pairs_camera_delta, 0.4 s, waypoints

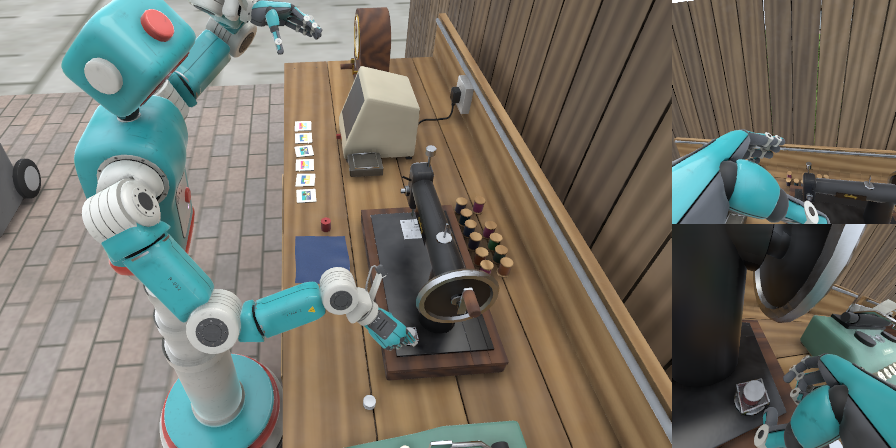R 117 194 846, 37 37 85, 68 52 -53, 17, tips 10 12 72, 10 50 73, 4 28 48, -6 26 44, -14 25 39. L -62 -306 790, 56 83 -1, -79 53 -29, 63, tips 10 8 81, 14 -69 82, 3 -70 83, -8 -70 80, -19 -69 68. Camera 820, -1 -71 -71

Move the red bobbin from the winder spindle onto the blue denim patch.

R: position x=+2 y=+0 z=+3 grip=+1 thumb thumb_x=+0 thumb_y=-1 thumb_z=+0 index index_x=-1 index_y=+1 index_z=+0 middle middle_x=+0 middle_y=+0 middle_z=+0 ring ring_x=+0 ring_y=+0 ring_z=+0 little little_x=+0 little_y=+0 little_z=+1 | L: position x=+1 y=+0 z=+0
